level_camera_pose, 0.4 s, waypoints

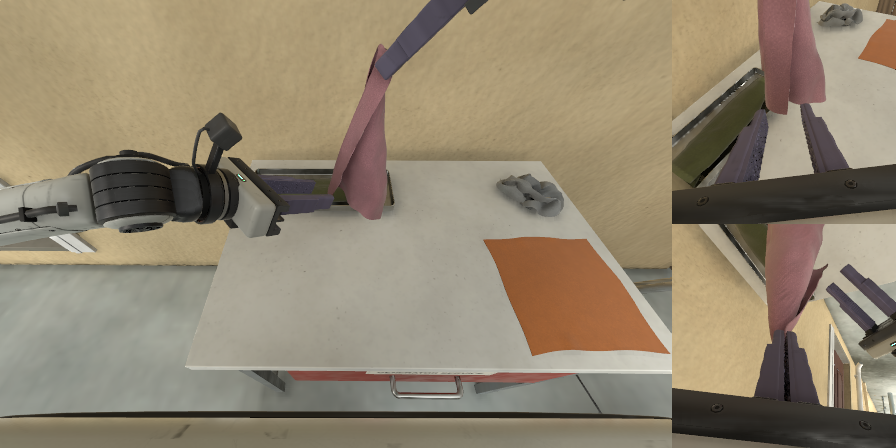R 68 130 358, -49 77 41, -58 6 -81, 2. L -34 324 320, 63 55 55, 66 -1 -75, 39. Base. Head 0 52. Camera 1332, 0 79 62, 100 0 0
R517533340451577541442506419002 L491581330563555555566499425039 B500500500 E500500

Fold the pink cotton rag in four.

R517533340451577541442506419000 L495584333563555555567499425039 E500501
